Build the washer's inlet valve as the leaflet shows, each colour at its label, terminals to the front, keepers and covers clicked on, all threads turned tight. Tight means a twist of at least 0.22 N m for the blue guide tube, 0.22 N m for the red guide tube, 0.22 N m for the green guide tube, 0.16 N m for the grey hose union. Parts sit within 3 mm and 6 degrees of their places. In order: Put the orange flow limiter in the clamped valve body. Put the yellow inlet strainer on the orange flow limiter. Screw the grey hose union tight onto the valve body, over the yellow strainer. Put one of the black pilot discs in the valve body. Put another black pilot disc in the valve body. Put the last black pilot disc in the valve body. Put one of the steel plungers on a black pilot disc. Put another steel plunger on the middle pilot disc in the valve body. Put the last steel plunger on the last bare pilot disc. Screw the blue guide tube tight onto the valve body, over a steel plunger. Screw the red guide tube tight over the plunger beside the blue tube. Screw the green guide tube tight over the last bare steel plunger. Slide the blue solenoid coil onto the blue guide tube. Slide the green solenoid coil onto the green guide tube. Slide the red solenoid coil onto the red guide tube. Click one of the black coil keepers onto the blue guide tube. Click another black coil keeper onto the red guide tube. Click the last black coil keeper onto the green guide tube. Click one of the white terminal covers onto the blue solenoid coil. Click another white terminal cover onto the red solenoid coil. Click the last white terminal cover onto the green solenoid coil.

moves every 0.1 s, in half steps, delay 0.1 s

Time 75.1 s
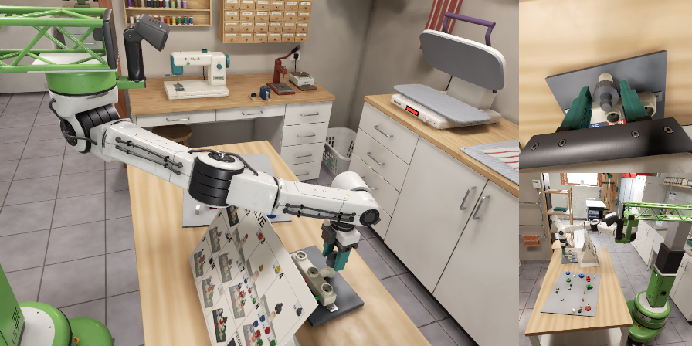C532 R565676424500600500552500414045e488599399

R500500500500382500500
R500500500500380500500
R500498500501380502500
R500498500501380502500
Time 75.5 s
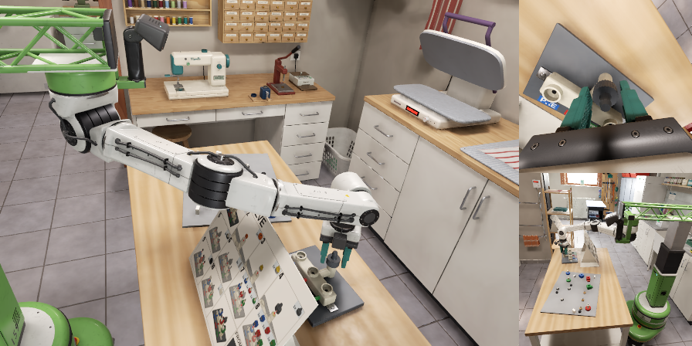C532 R565676424500600500599500487045e488600399

R500500500500380500500
R498500501500390500460
R498498501500432500460
R500498500500476500460
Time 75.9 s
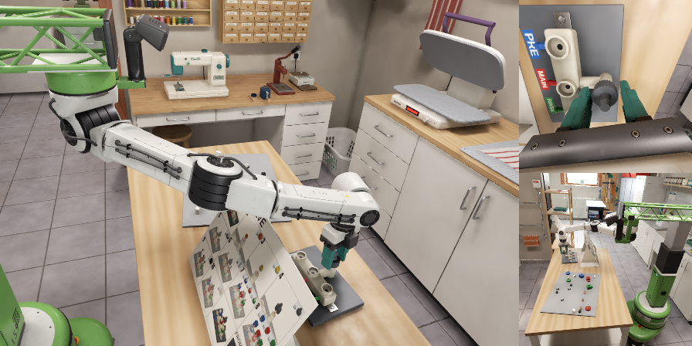C532 R565676424500600500574500568045e487601399

R499498498500496500460
R500500500
hold
R500500500500508500500
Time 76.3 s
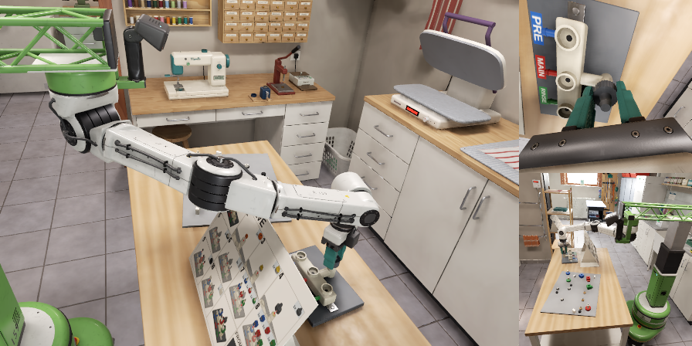C532 R564676424500600500566500575035e487601399

R500500500500550500500
R500500500500594500500
R500500500500616500500
R500500500500620500500
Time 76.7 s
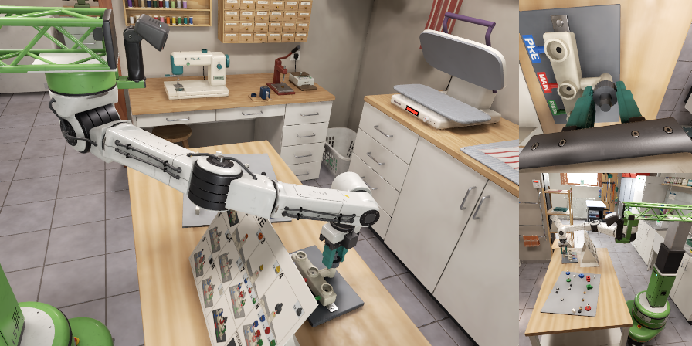C532 R564676424500600500588500547035e487601399

R500500500499620498500
R500500500499618498500
R500500500500618500500
R500500500500620500500e503490503
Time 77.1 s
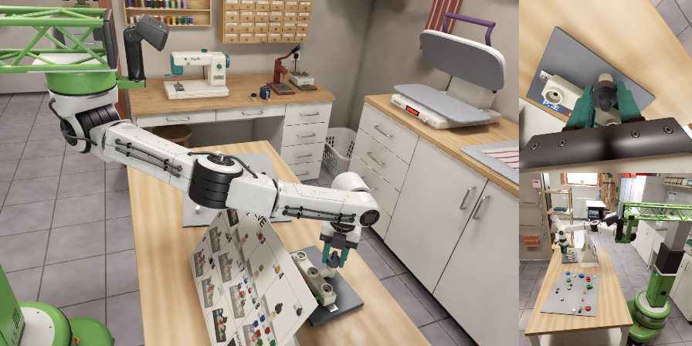C532 R565676424500600500592500461035e488600399

R500500500500620500500
R500500500500620500500
R499500498500620500500
R500500500500620500500
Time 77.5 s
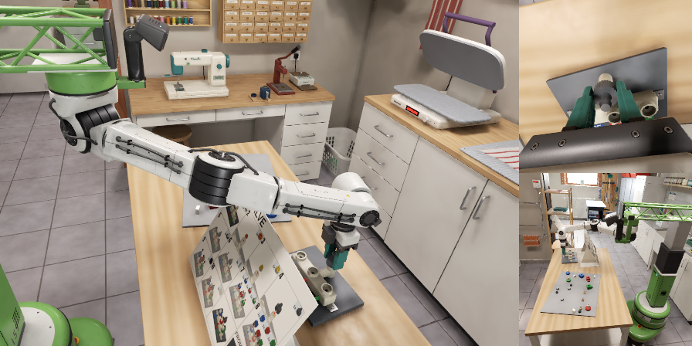C532 R565676424500600500537500407035e488598400

R500500500500618500500
R498500501500618500500
R500500500500620500500
R498500501500620500500
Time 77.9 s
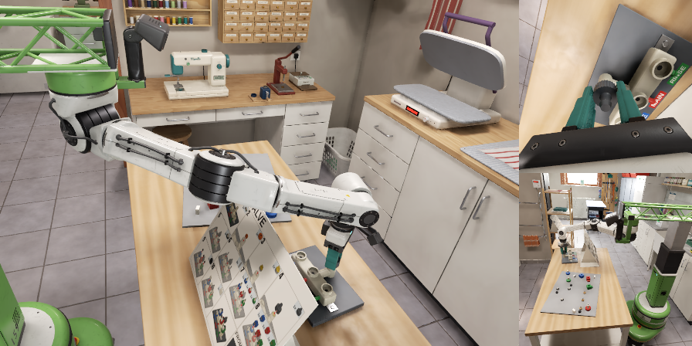C532 R565676424500600500451500413035e488597400

R498500501500620500500
R498500501500620500500
R500500500500618500500
R500500500500618500500
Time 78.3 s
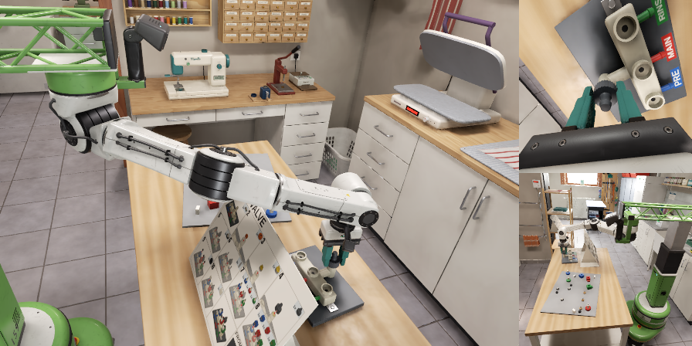C532 R565676424500600500401500485035e488596400

R500500500500620500500
R500500500500612500500
R500500500500570500500
hold
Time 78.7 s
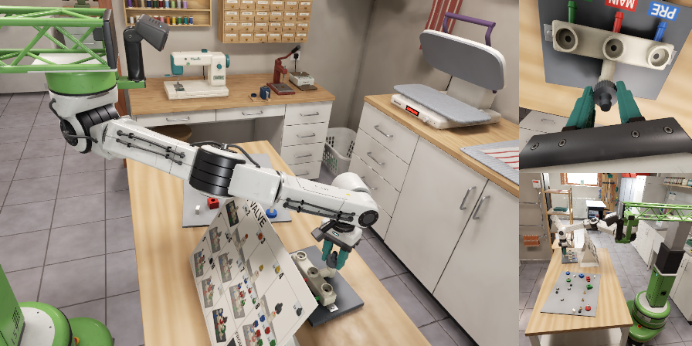C532 R564676424500600500432500574035e488594401

R501500502500504500500
hold
hold
R500500500500500500510
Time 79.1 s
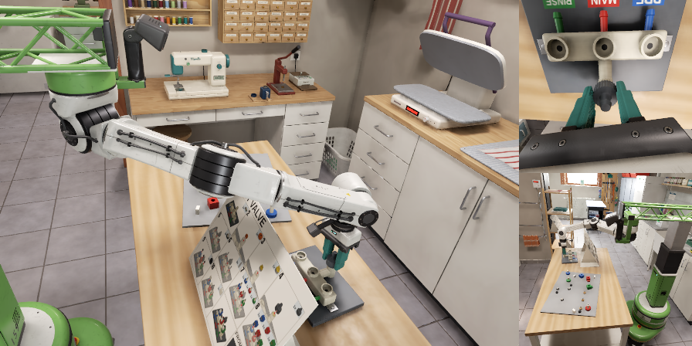C532 R564676424500600500441500581035e489594401

hold
hold
hold
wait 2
R500498500500492500500
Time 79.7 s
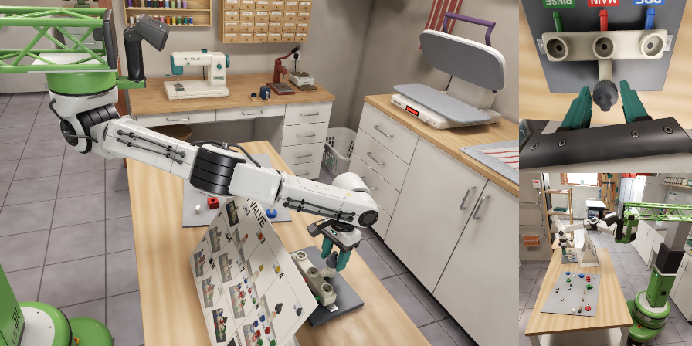C532 R565676424500600500441500581045e489594401

R500498500500452500500
R500498500500408500500
R500500500500388500500
R499500498500384500500
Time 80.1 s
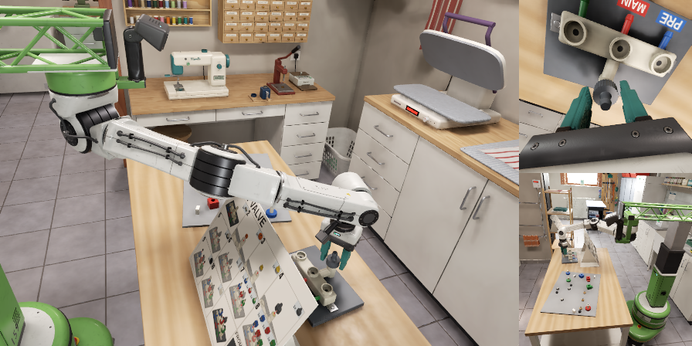C532 R565676424500600500411500546045e488595401

R500500500500382500500
R500498500500382500500
R498498501500384500500
R500500500500384500500
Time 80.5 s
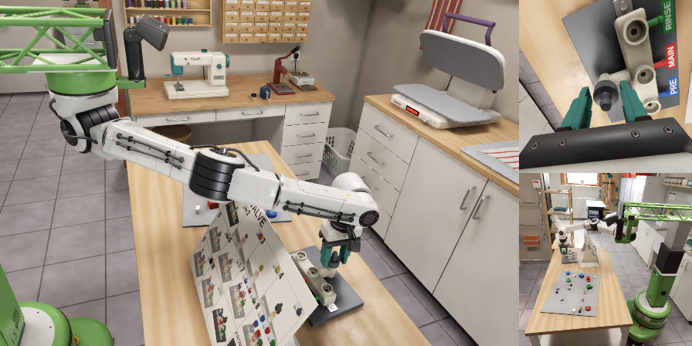C532 R565676424500600500408500461045e488596400

R500500500500384500500
R500500500500384500500
R499498498500384500500
R500500500500384500500
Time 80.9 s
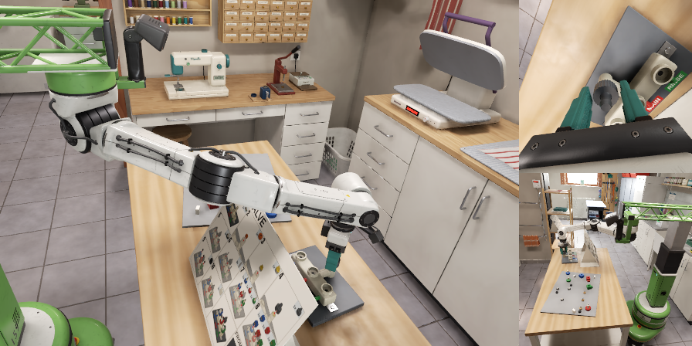C532 R565676424500600500471500404045e488598400

R500498500500384500500
R500498500500384500500
R499500498500382500500
R500500500500382500500
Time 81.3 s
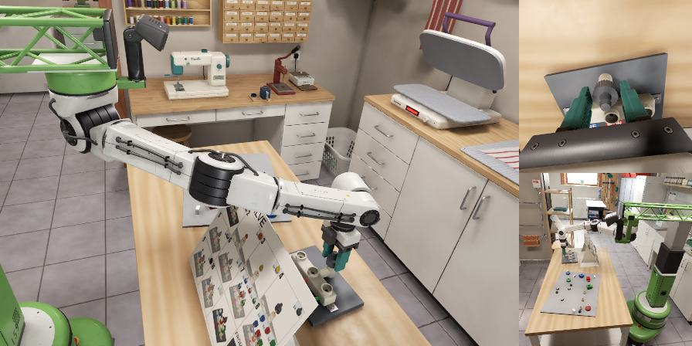C532 R565676424500600500555500416045e488599400

R498500501500384500500
R500500500500384500500
R500500500500384500500
R500498500500384500500
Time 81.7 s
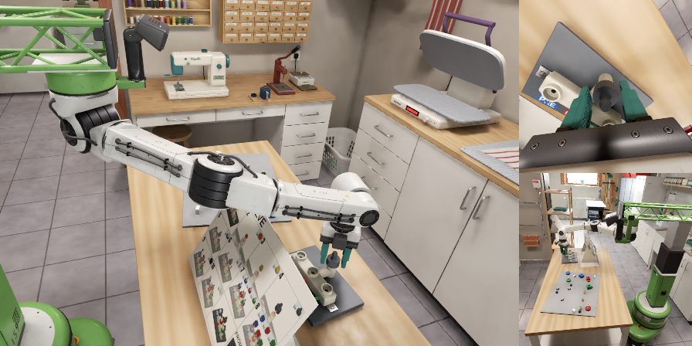C532 R565676424500600500599500489045e488600399

R500498500500384500500
R499500498500392500460
R499500498500432500460
R500498500500476500460
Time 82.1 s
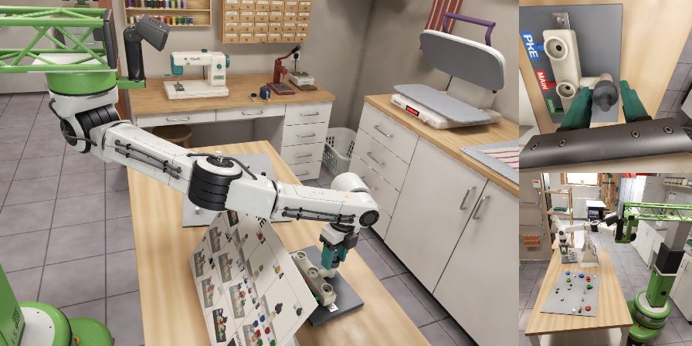C532 R565676424500600500577500564045e487601399

hold
R498498501500500500460
hold
R500500500500508500500
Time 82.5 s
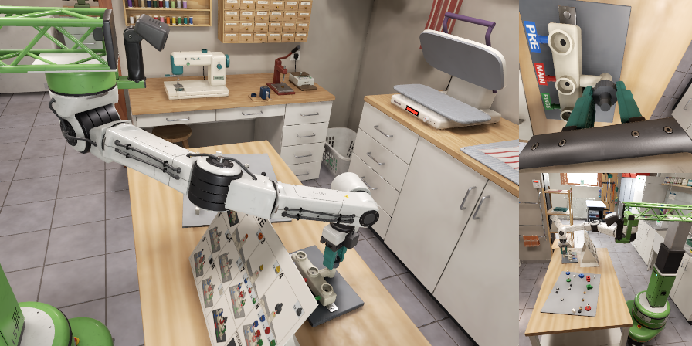C532 R565676424501600500574500567035e487601399

R500500500500544500500
R500500500500584500500
R498500501500604500500
R500500500500608500500
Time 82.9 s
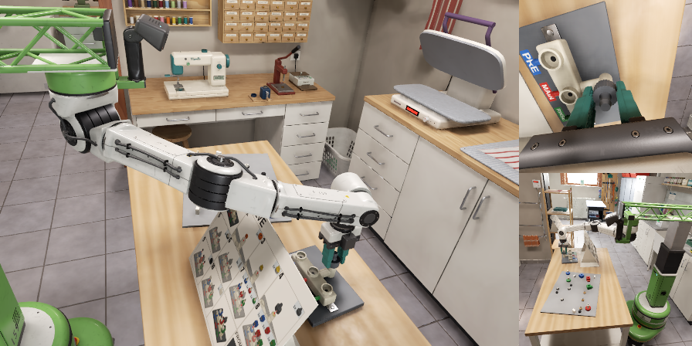C532 R565676424500600500595500531035e487600399

R500500500500608500500
R500500500500608500500
R500500500500608500500
R500500500500606500500
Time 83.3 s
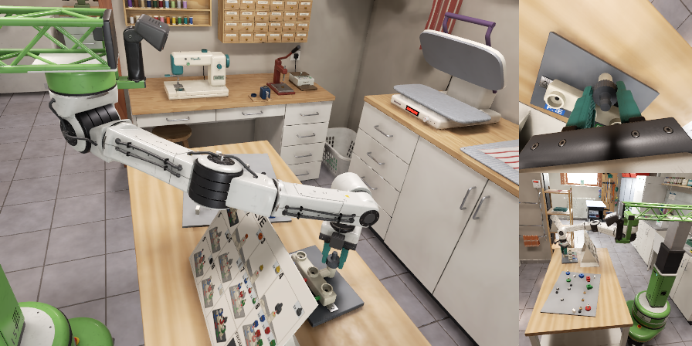C532 R565676424500600500588500452035e488600399

R500500500502606499500
R500500500502608499500
R500500500500608500500
R500500500500608500500
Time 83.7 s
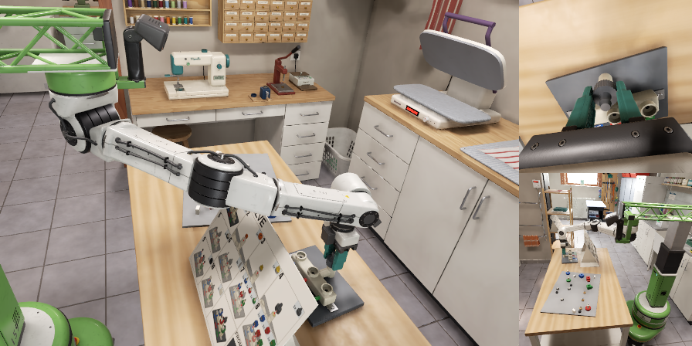C532 R564676424500600500527500404035e488599399

R500500500500608500500e503490503
R500500500500608500500
R500500500500606500500
R500500500500606500500
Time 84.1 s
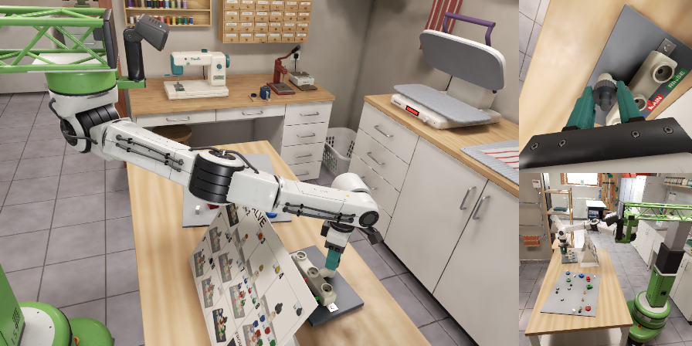C532 R564677424500600500449500414035e488598400

R500500500500608500500
R500500500500606500500
R500500500500590500500
R500500500500572500500
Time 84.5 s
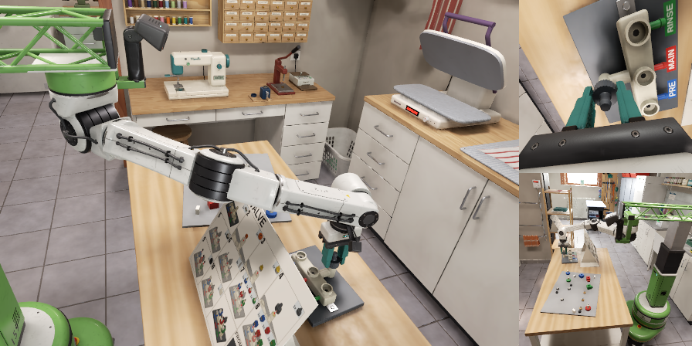C532 R565677424500600500406500467035e488597400

R500500500500558500500
R500500500500546500500
R499500498500528500500
hold
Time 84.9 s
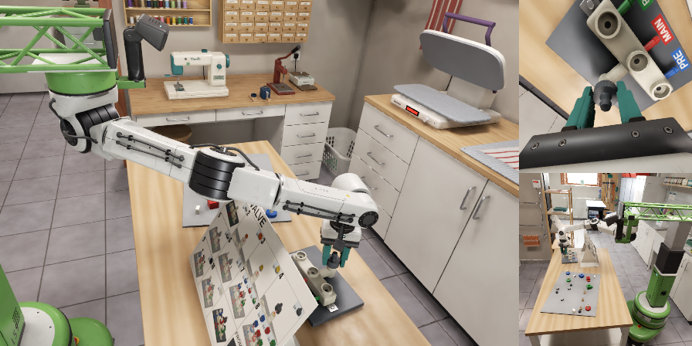C532 R565677424500600500401500512035e488596400

hold
R500498500500502500510
hold
hold
hold
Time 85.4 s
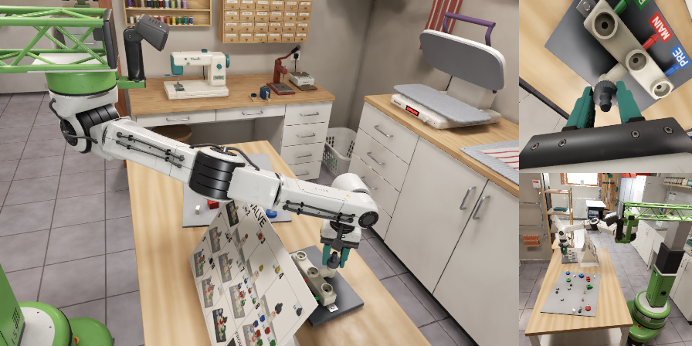C532 R565677424500600500401500514035e488596400

hold
R500500500
hold
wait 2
R498484501
